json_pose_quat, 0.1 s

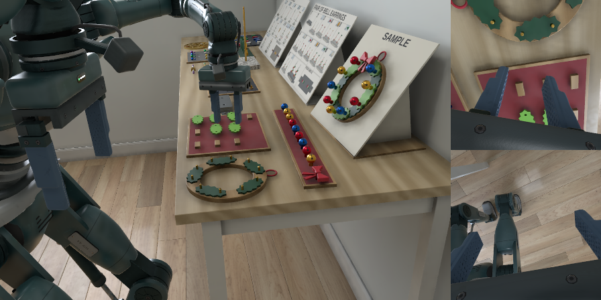R 281 -289 1045, 0 0 -100, 0 -100 0, 110. L 386 214 908, 1 0 -100, -97 22 -1, 42. Base. Camera 503 -670 1253, -13 89 -43, 99 11 -7
{"right": {"position": [0.281, -0.289, 1.045], "rotation": [0.001, -1.000, 0.000, 0.000], "gripper": 0.110}, "left": {"position": [0.386, 0.214, 0.908], "rotation": [0.002, -0.623, 0.782, -0.003], "gripper": 0.042}, "base": [0.000, 0.000, 0.000]}

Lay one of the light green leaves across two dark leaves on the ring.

{"right": {"position": [0.281, -0.289, 1.044], "rotation": [0.000, -1.000, 0.000, 0.000]}, "left": {"position": [0.367, 0.264, 0.907], "rotation": [0.003, -0.669, 0.743, -0.001]}}
